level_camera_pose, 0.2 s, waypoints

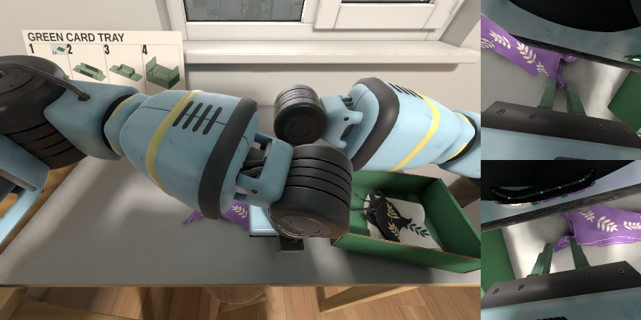R 84 353 218, 0 100 -6, -100 0 0, 35. L 68 354 150, -1 98 22, 100 1 0, 21. Base. Head 0 46. Camera 1148, 0 72 70, 100 0 0
R521588305500600494400500500035 L517588288499598522600501500021 B500500500 E500500

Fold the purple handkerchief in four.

R521589305 L517589288499598522600501500021
